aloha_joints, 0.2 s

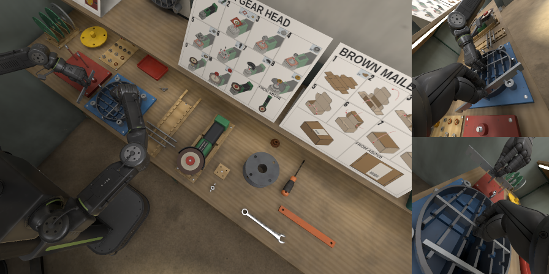R joints 86 12 -90 66 114 -56 -44, 562 83 45, -1 6 -100, 2 100 6, 2, tips 12 30 104, 20 45 106, 5 46 105, -8 36 47, -18 35 43. L joints 105 64 -102 101 120 -55 -38, 515 224 119, 3 -7 -100, -40 91 -7, 0, tips 13 -32 104, 20 -43 105, 5 -44 105, -8 -36 47, -18 -35 43. Torso joints 612. Base. Camera 350 -560 1013, 29 18 -94, 57 -82 2
[1.828, 1.122, -1.782, 1.755, 2.101, -0.967, -0.666, 0.00, 0.013, -0.032, 0.104, 0.020, -0.043, 0.105, 0.005, -0.044, 0.105, -0.008, -0.036, 0.047, -0.018, -0.035, 0.043, 1.502, 0.206, -1.571, 1.146, 1.988, -0.974, -0.768, 0.03, 0.012, 0.030, 0.104, 0.020, 0.045, 0.106, 0.005, 0.046, 0.105, -0.008, 0.036, 0.047, -0.018, 0.035, 0.043, 0.612, 0.000, 0.000, 0.000]

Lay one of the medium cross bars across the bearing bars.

[1.829, 1.123, -1.782, 1.756, 2.101, -0.968, -0.664, 0.01, 0.020, -0.068, 0.083, 0.013, -0.019, 0.090, 0.004, -0.026, 0.093, -0.008, -0.035, 0.047, -0.018, -0.035, 0.043, 1.503, 0.212, -1.571, 1.154, 1.988, -0.975, -0.765, 0.07, 0.012, 0.029, 0.104, 0.020, 0.048, 0.105, 0.004, 0.047, 0.105, -0.008, 0.035, 0.047, -0.018, 0.035, 0.043, 0.612, 0.000, 0.000, 0.000]
